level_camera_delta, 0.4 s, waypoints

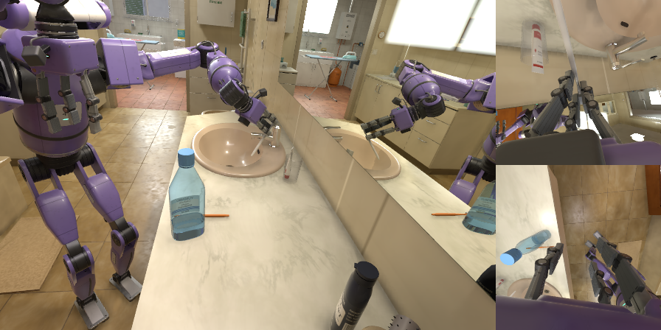R -345 225 532, 0 100 0, -98 0 18, 60. L 123 377 1018, 64 61 47, -62 5 78, 9. Camera 1413, 5 49 87, 100 -9 0

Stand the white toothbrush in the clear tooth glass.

R500500499500500500500 L589431435533525461498
